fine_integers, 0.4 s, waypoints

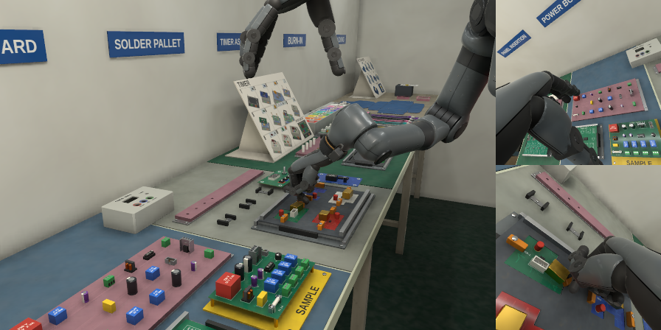R 468 -206 30, -4 -6 -100, 86 -51 0, 0, tips 43 82 86, 23 41 117, 6 36 73, -12 33 68. L 530 140 365, 0 0 -100, -100 0 0, 96, tips 17 13 122, 29 -106 123, 6 -107 125, -18 -107 121. Base. Camera 576 712 401, 3 -95 -30, -100 -3 -1
46808,-20628,2988,26959,15389,-984,0,4278,8174,8552,2311,4108,11691,560,3636,7269,-1245,3326,6773,52985,14032,36457,-22188,22193,-7,9600,1685,1263,12196,2906,-10597,12349,560,-10689,12459,-1799,-10703,12099,0,0,0

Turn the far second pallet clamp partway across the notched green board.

46598,-19564,3267,26954,15462,-863,0,4227,8239,8546,2411,5608,12391,560,3629,7270,-1276,3323,6784,53298,14370,36262,-22217,22217,12,9600,1683,1262,12196,2906,-10596,12350,560,-10688,12460,-1799,-10703,12099,5,0,4
